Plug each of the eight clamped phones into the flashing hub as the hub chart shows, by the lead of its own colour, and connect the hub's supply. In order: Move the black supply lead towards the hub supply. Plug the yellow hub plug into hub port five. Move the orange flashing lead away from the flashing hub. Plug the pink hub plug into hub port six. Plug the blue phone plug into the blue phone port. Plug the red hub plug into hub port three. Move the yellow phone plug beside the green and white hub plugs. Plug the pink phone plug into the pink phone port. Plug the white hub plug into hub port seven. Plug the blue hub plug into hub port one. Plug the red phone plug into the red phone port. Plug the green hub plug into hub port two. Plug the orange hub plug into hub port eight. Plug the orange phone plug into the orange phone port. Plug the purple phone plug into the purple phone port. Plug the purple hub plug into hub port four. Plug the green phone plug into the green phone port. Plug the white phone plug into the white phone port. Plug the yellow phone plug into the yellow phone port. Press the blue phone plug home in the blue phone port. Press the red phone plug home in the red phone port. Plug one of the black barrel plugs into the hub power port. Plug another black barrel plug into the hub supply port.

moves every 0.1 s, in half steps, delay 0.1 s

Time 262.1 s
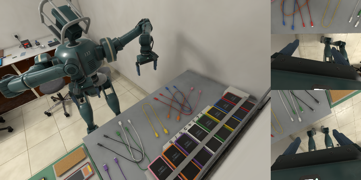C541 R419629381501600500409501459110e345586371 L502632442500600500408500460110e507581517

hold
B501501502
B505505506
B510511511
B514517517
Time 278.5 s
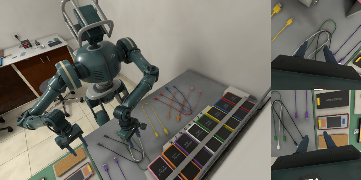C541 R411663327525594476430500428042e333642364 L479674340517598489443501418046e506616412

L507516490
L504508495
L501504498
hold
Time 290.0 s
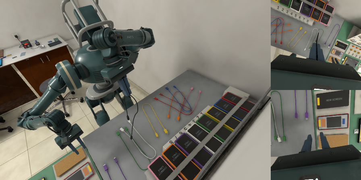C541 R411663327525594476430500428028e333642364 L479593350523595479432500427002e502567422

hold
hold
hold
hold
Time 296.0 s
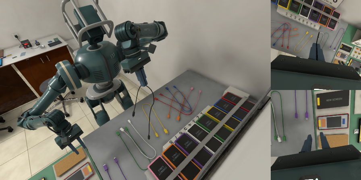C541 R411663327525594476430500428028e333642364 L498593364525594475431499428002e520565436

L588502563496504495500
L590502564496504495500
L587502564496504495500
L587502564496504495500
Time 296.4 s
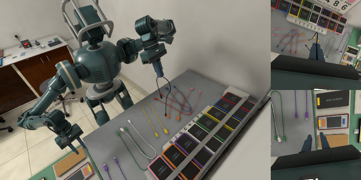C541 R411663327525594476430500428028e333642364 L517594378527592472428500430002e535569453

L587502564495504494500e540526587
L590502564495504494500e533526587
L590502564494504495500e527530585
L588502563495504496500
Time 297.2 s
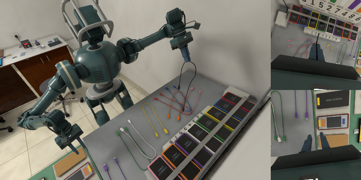C541 R411663327525594476430500428028e333642364 L558595407532587462423500436002e548585492

L588502563494502495500e496530566
L588502566496502495500
L587502564496502495500
L587504564495504496500
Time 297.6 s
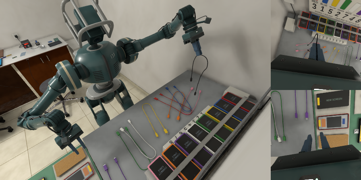C541 R411663327525594476430500428028e333642364 L574595419533584458422500438002e547590502

L587504564495502496500
L585502563498502496500
L583502559500498497500
L574506545502478501500
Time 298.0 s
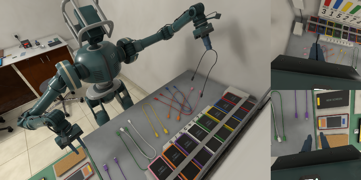C541 R411663327525594476430500428028e333642364 L593596432534583455421500439002e546595510

L565510533505458504500e502488487
L557510524506444505500e505480476
L552508521507438508500
L549508521506436509500
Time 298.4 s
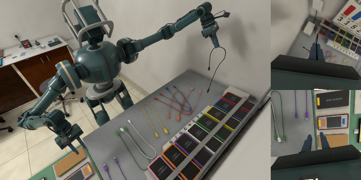C541 R411663327525594476430500428028e333642364 L607597439543585470444500417002e546594507

L549510521506434509500
L551510523503434510500
L552508521503438510500
L550508520502448507500
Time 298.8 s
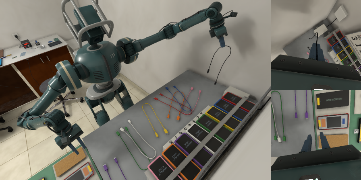C541 R411663327525594476430500428028e333642364 L618599444545589494489499401002e548589496

L540512520501462506500
L513530527499478504500
L487552535500490503500e502528554
L473570543499494504500
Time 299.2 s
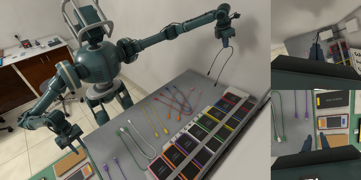C541 R411663327525594476430500428028e333642364 L623606450541591506514500401002e549589491

L467578545497494508500
L464582545498494509500
L463582547498492509500
L463580547497490510500
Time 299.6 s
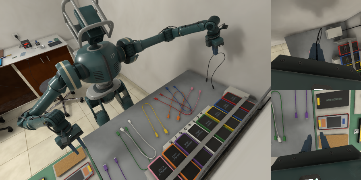C541 R411663327525594476430500428028e333642364 L616621459537593507518500402002e548597504

L464580545499490512500
L465580547499492512500
L465582547497492510500
L465582547496490509500
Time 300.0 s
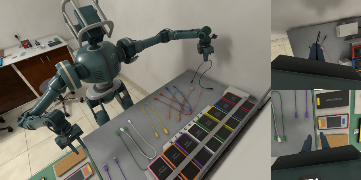C541 R411663327525594476430500428028e333642364 L609639469529595508525500403002e544604517

L464582545496490512500
L464580548496490512500
L464580548497490510500
L464580548497490510500
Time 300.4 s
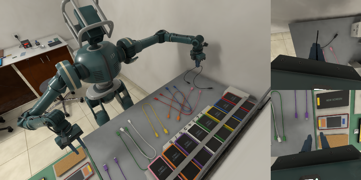C541 R411663327525594476430500428028e333642364 L601657479521598507532500405002e537608527

L465580547496490509500
L465582547497492508500
L464582545497492508500e471508529
L464580545497494508500e471510526
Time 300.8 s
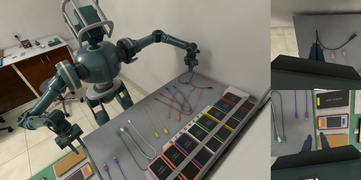C541 R411663327525594476430500428028e333642364 L593674489514599506539500408002e531609535

L467576545496494505500
L475558534498496503500
L482540524
L492518511
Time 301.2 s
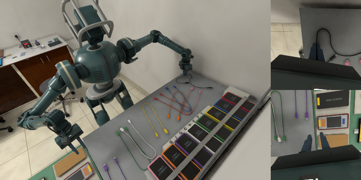C541 R411663327525594476430500428028e333642364 L587689497510599504542500409002e526610540

L498506503
L500500500500498500500
hold
hold
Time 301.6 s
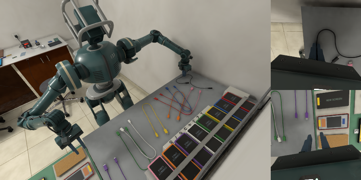C541 R411663327525594476430500428028e333642364 L586690498510599505543500410002e526610540

L501500498500500500522
L502496497
L499472494
L494448491500504500500
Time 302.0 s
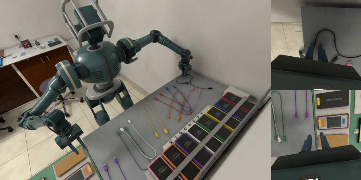C541 R411663327525594476430500428028e333642364 L586688498510599505543500410024e525610540

L483440480501524498500
L475444467501546496500
L470456460502560494500e483504512
L468466459502566494500e483508512
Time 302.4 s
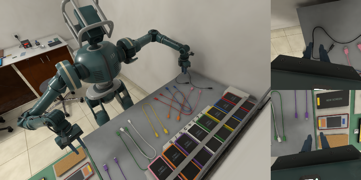C541 R411663327525594476430500428028e333642364 L582676492514599502515500401024e522610544

L468470456500568493500
L466472455499566492500
L466474452498556493500
L466476452498542496500
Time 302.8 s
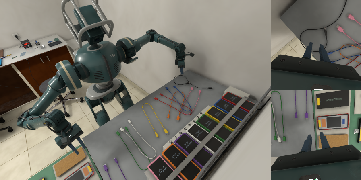C541 R411663327525594476430500428028e333642364 L574670482519598494468500405024e519611546

L471480461498524499500
L479486475
L489492484
L496498492
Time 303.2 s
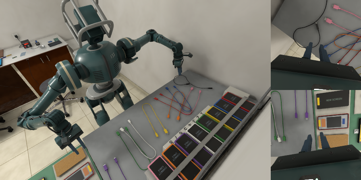C541 R411663327525594476430500428028e333642364 L569667476519598491458500409024e520610545

hold
L498500499
hold
hold
L491500481500502500504
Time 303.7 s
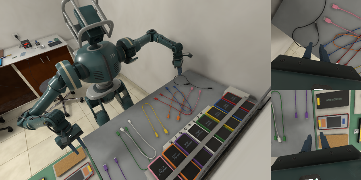C541 R411663327525594476430500428028e333642364 L569667475519598491458500409024e520610545

L482502454
L468504422500508497500e543502462
L459506397500514497500
L453506383498520496500
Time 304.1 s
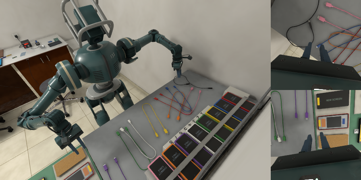C541 R411663327525594476430500428028e333642364 L564667463519598490454500411028e529610537

L449508377498524496500
L449506377496526495500
L451506379495528496500
L451506379495530496500
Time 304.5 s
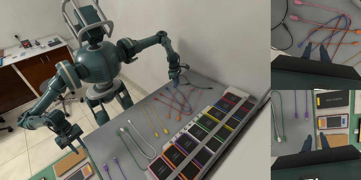C541 R411663327524594476430500428028e333642364 L555668441520597486441501419028e540608523

Re500500500 L451506379495530496500e545492386
L451506379495530496500e536492385
L451506379495530496500e525496382
L448508379495528496500e515500382
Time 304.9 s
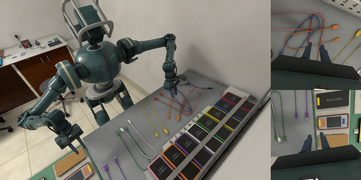C541 R411663327524594476430500428028e333642364 L544670415519596479425500434028e550607499

L449506377494526498500e506502385
L449506377494526498500e494504381
L451508379494524498500e486506385
L455514392495518496500e476508395
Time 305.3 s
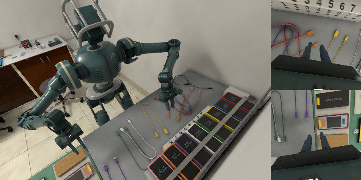C541 R411663327524594476430500428028e333642364 L533671388516595472413500450028e552607473

L463520408497512498500
L475522439
L488520469
L498514489
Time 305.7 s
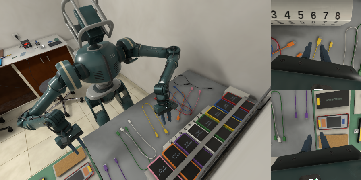C541 R411663327525594476430500428028e333642364 L524676368514594470409501459028e546610452

L501508496
hold
hold
hold
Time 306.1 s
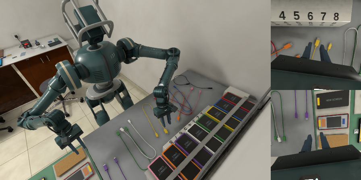C541 R411663327525594476430500428028e333642364 L524677367514594469409500459028e546611452

hold
L498522493499510502500
L494542485499518502500
L495540486500516500500
L498524493500510500500
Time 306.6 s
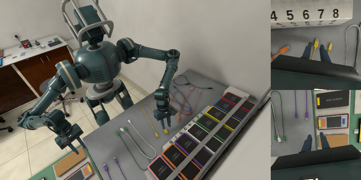C541 R411663327525594476430500428028e333642364 L523683365511594468406499466028e546614451

L498512499
L499504502500502500500
L500500500
hold
